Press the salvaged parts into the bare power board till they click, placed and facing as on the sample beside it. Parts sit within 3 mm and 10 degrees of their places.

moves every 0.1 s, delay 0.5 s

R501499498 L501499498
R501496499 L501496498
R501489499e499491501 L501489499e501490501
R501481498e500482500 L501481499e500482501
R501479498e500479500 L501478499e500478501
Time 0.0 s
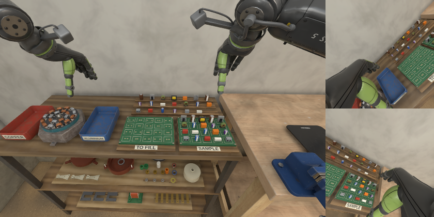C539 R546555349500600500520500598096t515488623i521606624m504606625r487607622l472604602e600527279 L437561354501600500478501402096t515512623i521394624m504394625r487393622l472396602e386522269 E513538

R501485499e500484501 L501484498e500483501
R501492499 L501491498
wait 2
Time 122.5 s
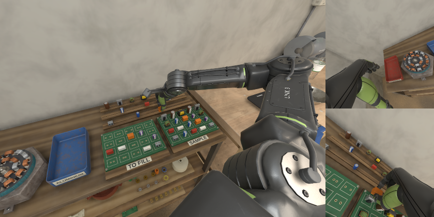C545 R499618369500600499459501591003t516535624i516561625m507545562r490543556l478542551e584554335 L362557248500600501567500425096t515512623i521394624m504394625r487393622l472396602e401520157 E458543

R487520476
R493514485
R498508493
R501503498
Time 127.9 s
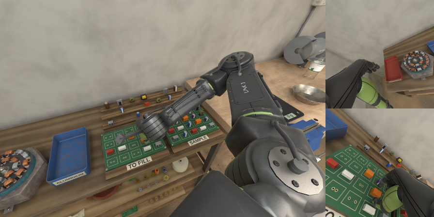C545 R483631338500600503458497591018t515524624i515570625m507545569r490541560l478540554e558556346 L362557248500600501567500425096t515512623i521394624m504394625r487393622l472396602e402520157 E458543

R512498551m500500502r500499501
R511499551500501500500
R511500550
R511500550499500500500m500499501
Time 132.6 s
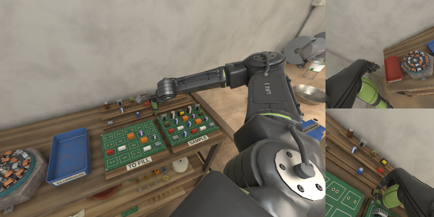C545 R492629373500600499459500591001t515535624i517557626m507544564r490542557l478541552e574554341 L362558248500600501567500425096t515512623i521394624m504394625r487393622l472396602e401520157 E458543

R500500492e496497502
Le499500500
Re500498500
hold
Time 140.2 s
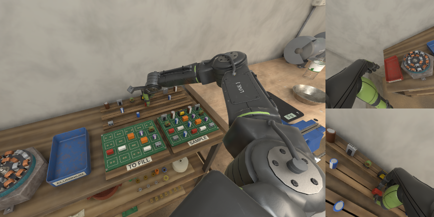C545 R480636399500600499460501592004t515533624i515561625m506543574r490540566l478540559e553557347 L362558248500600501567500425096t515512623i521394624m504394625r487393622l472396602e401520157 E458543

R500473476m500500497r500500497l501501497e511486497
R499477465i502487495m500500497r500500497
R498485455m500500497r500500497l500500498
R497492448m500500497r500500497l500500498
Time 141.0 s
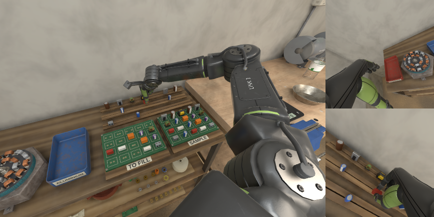C545 R480624390500600499460501592000t515536624i516558625m507544570r490540562l479540556e559551345 L362557248500600501567500425096t515512623i521394624m504394625r487393622l472396602e401520157 E458543

R497500443m500500497r499501498l500501498
R497501444
R497505446499499500500e472501505
R497509450m500501499r500502499l500500499e467502505
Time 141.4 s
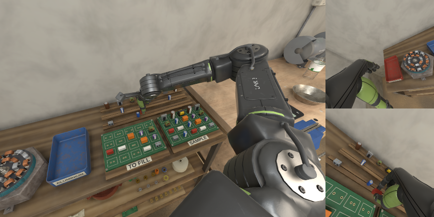C545 R479622367500600499460501592000t515536624i516557625m507544567r490540559l479541554e562550345 L362558248500600501567500425096t515512623i521394624m504394625r487393622l472396602e401520157 E458543

R498514460
R499517471
R500514483
R501508492
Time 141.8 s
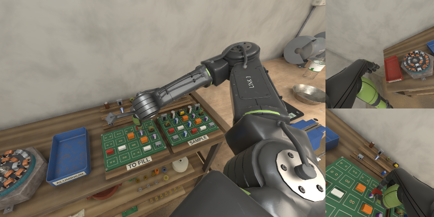C545 R477622343500600499460501592000t515536624i516557625m507544564r490541557l478542552e556550346 L362557248500600501567500425096t515512623i521394624m504394625r487393622l472396602e401520157 E458543

R501503498
hold
hold
hold
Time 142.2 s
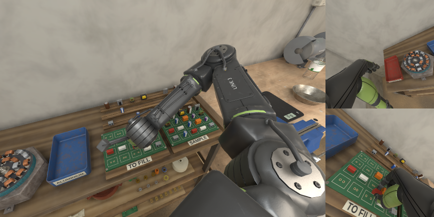C545 R477628326501600499460501592001t515536624i516557625m507545563r490543556l478542551e543553348 L362558248500600501567500425096t515512623i521394624m504394625r487393622l472396602e402520157 E458543

R501501500501502500500
R501503500502504500500
R502503500502503500500
R502503500
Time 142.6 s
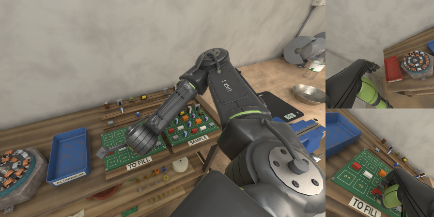C545 R476630324501600499460501591001t515536624i516557625m507545563r490543556l478542551e541555348 L362557248500600501567500425096t515512623i521394624m504394625r487393622l472396602e401520157 E458543

R501504499
R501505500
R502504500
R502503500
hold
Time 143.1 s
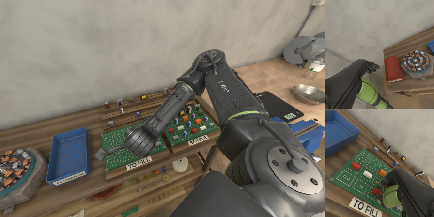C545 R477631324501600501463499593001t515536624i516557625m507545563r490543556l478542551e539556348 L362558248500600501567500425096t515512623i521394624m504394625r487393622l472396602e402520157 E458543

hold
R502503500500500501500t503517494i503484494
R502504500500500502500t504527488i505474488m500500501r500500501l501500501
R502506500t505533484i506469483
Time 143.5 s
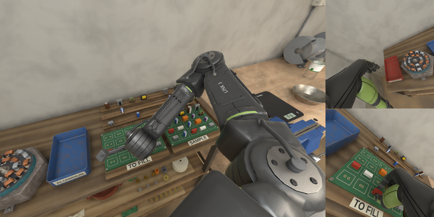C545 R476632324501600501463499593000t515536624i516557625m507545563r490543556l478542551e538557348 L362557248500600501567501425096t515512623i521394624m504394625r487393622l472396602e401520157 E458543

R502509500i506468482
R502511500499500500500t505532484m500500499r500500499l500500499
R502512500i506468482
R502512500
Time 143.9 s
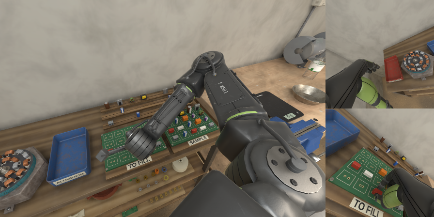C545 R476632324500600502463498593000t515536624i516557625m507545563r490543556l478542551e538557348 L362558248500600501567500425096t515512623i521394624m504394625r487393622l472396602e401520158 E458543

R502514500
hold
hold
R502508501e498501500
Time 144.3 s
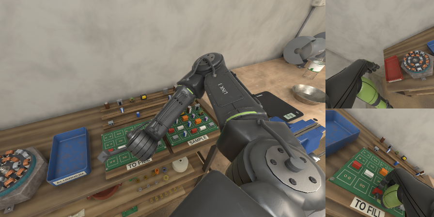C544 R476634324498600502463498593000t515537623i516557625m507545564r490543557l478542552e539559348 L362558248500600501567501425096t515512623i521394624m504394625r487393622l472396602e401520158 E458543

R502503501e498497500
R502503500
hold
hold
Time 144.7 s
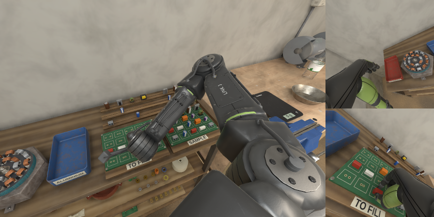C544 R476634325497600502463497593000t515537623i516557625m507545563r490543556l478542551e539559349 L362557248500600501567501425096t515512623i521394624m504394625r487393622l472396602e401520158 E458543

hold
Rt502517494i503483493
R502503500t500499500i500499500
Rt500498500i500502500
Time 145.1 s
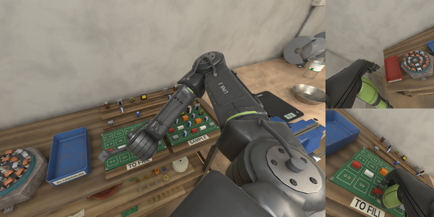C545 R477633324498600501463498593000t515537623i516557625m507545563r490543556l478542551e539558348 L362557248500600501567500425096t515512623i521394624m504394625r487393622l472396602e401520158 E458543

R502502500t500496500i499504500
R502500500500500500500t500490500i499510500m500500502r500499502l500499501
R501497500t500485500i499515500m500497504r500498506l501497503
R501493500t500489500i499510500m500500505r500499504l500499504
R502489502m499500506r500499503l500499503
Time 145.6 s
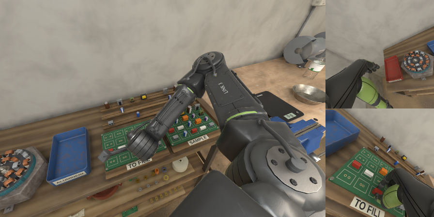C545 R477633324498600501463498593001t516535624i516558625m507545563r490543556l478542551e539558348 L362557248500600501567500425096t515512623i521394624m504394625r487393622l472396602e401520158 E458543

R505482510t500499500m499500506r500499505l500499505
R509477519m500500506
R514479530m500499503r500500504l501500504
R518485539500499500500m500500502l501500502e547488492
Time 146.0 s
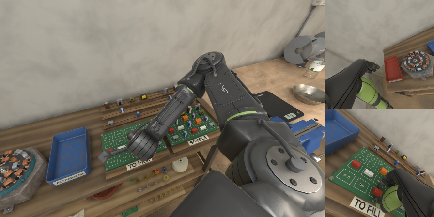C545 R477634324499600501463498593014t515526624i516568625m507544565r490541558l478541552e539558348 L362557248500600501567500425096t515512623i521394624m504394625r487393622l472396602e402520157 E458543

R521491547r500500501
R522496550500499499500
R522499551
R521499551
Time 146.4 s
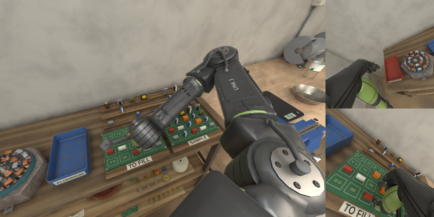C545 R479626330498600501463498593022t515521624i515572625m506543573r490540564l478539558e546554348 L362557248500600501567500425096t515512623i521394624m504394625r487393622l472396602e402520157 E458543

R522499550e524501489
R522499550500499500500
R522499550
R522499549501499499500
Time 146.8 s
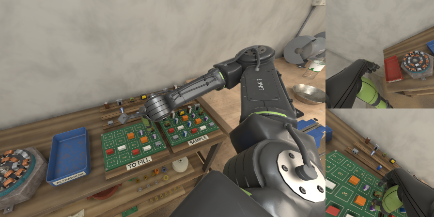C545 R487623350499600500462500592022t515521624i515572625m506543574r490540566l479539560e566551343 L362557248500600501567500425096t515512623i521394624m504394625r487393622l472396602e401520157 E458543

R521498549
R521499549
R521502549500499500500
R520505548
